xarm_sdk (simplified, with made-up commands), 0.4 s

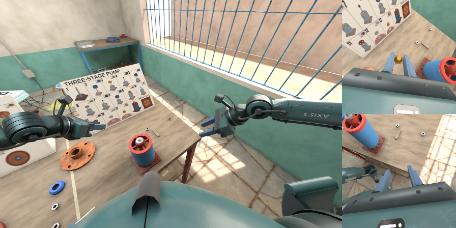R 397 -194 150, 29 56 -77, 89 -45 1, 46. L 472 240 164, 61 -36 -71, -51 -86 0, 24. Base. Camera 111 -12 530, 72 -11 -68, -15 -99 0
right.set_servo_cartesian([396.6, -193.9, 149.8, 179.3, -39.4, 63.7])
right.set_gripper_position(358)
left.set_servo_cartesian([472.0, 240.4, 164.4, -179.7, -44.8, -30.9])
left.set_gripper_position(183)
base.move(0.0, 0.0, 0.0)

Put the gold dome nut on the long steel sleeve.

right.set_servo_cartesian([396.6, -193.9, 149.9, 179.3, -39.4, 63.7])
left.set_servo_cartesian([437.2, 196.8, 180.3, -179.6, -44.8, -48.2])
left.set_gripper_position(91)
